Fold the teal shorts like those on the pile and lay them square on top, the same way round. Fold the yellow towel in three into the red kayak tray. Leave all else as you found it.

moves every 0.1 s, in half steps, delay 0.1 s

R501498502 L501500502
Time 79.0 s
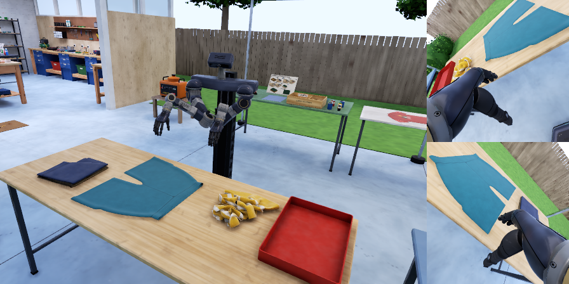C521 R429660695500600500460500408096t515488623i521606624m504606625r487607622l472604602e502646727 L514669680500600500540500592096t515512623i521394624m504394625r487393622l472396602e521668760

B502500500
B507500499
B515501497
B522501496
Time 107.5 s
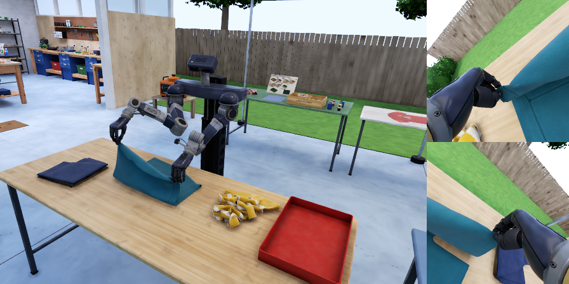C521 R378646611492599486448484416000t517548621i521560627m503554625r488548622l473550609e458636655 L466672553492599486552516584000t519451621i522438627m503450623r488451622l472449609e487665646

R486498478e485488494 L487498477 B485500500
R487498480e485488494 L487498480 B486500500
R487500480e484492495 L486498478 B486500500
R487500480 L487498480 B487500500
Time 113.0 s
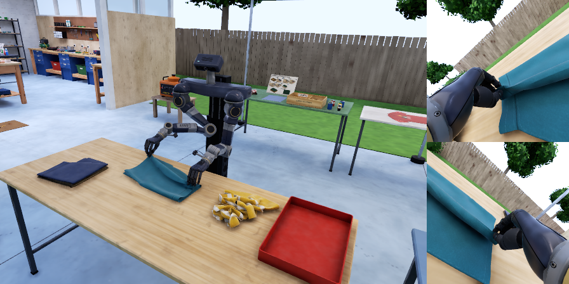C521 R411690664474587458454450426000t517548621i521560627m503554625r488548622l473550609e507665724 L483693581474587458546549574000t519451620i522438627m503450623r488451622l472449609e535688688

R504508507e504496498
hold
hold
R499498503
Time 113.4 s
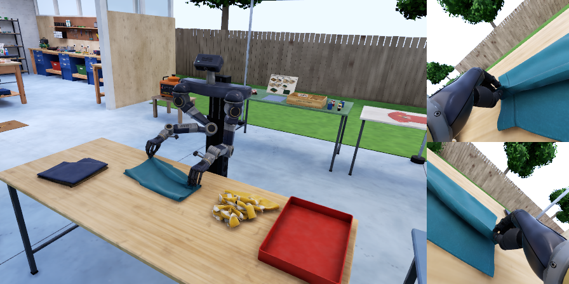C521 R412692665474587457454450426000t517548621i521560627m503554625r488548622l473550609e509663724 L483694581474586457546550573000t519451620i522438627m503450623r488451622l472449609e538688689

hold
hold
L502498504
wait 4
R501504506e503496496 L504500507
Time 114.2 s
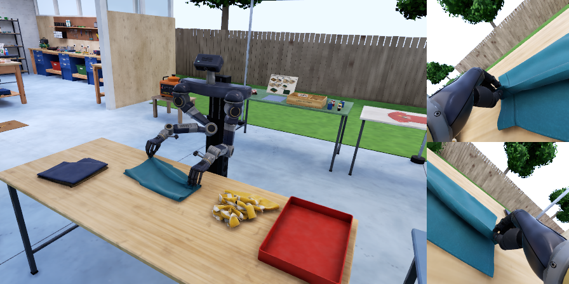C521 R412692665474587458454450426000t517548621i521560627m503554625r488548622l473550609e509663724 L484694582474586457545550574000t519451620i522438627m503450623r488451622l472449609e538689689

R503510510e506492494 L507502512
R506510511e507488492 L508504514
R507510512e507488492 L506504515
R506512511e506490490 L508506514
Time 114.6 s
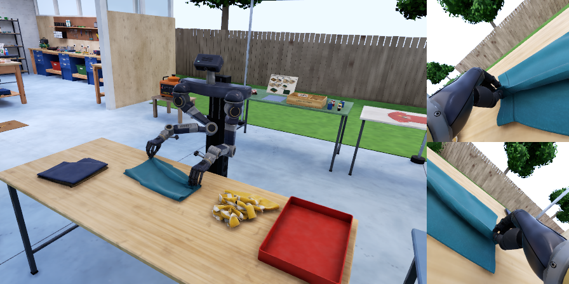C521 R412693666474587458454450426000t517548621i521560627m503554625r488548622l473550609e510661723 L485695583474586457545550573000t519451620i522438627m503450623r488451622l472449609e543689690

R504512511e506490490 L508506514
R504510511e503490489 L506506515
R506510511e504490491 L506504515t503469480i497533485
Rt503523487i498475490m502491496r500502500l500502500e503494494 L505502509t501478487i497527489m501503498r500498500l500498500
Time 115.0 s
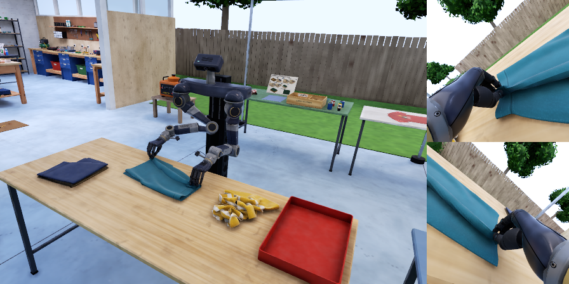C521 R413696668474587458454450426000t517548621i521560627m503554625r488548622l473550609e511659721 L486696586474586457545550573000t519451620i522438627m503450623r488451622l472449609e549688691

R500502504t500505498i499487495m501498498r500506500l499506500 Lt498497499i498515495m501498501r500494500l499495500
R499500503t498491503i499496498m501502500r500508500l500507500 Lt496511503i498507497m501494502r500492500l500494500
Rt498489503i499497498m500502500r500507500l500506500 Lt495513504i496506498m500493503l500494500
Rt498489503i499497498l500504500 Lt495514504i498506498l501496500
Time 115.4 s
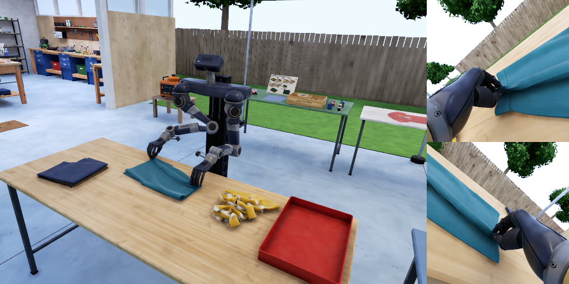C521 R414697669474587458454450426000t517545622i522559627m504556625r488553622l472555609e512658720 L487697587474586457545550573000t519453621i522438627m504448623r488446622l471445609e551688691

Rt498490501i500501499m500503500r500505500l500505500 Lt497512502i499501499m500493502r500497500l501495500
Rt499496500i500503500m500503500 Lt499505500
Lt501500500i500499499m500495501
Rt501501500 Lt501497499i500499499m500497500
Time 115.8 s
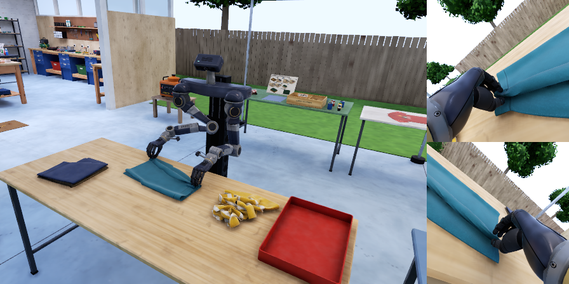C521 R414697669474587458454450426011t514533625i521558625m504559625r488559622l472561609e512658720 L487697587474586457545550574013t514469625i521442625m504440626r488441622l473439609e551688691

Rt501499500i500503500m500503500r500503500l500503500 Lt501500499i500496499m500495499r500497500l500497500
hold
Rr500502500 Lt500502500i500497500
Rt500499500 Lm500499500
